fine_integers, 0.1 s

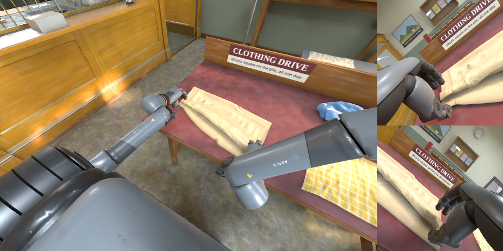R 480 -25 53, 49 0 -87, 87 0 49, 43, tips 17 17 124, 26 76 125, 6 77 125, -15 77 121. L 602 372 50, 47 1 -88, -88 0 -47, 43, tips 17 -17 123, 26 -76 125, 6 -77 125, -15 -76 121. Base. Head 31 51. Camera 116 39 583, 54 32 -78, 51 -86 0
48046,-2464,5321,19310,19369,5113,4287,1678,1704,12361,2621,7632,12494,560,7650,12470,-1523,7652,12098,60212,37204,5019,-19389,19440,-4810,4298,1700,-1704,12348,2621,-7628,12468,560,-7677,12452,-1522,-7648,12146,0,0,0,5327,8919

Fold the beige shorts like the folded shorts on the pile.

46421,-2420,5252,19826,19872,4403,4284,1724,1660,12429,2608,7639,12491,560,7695,12492,-1568,7653,12057,58181,37344,5048,-19890,19921,-4170,4312,1685,-1660,12344,2629,-7608,12465,560,-7740,12435,-1532,-7653,12143,-5,0,1,5327,8918
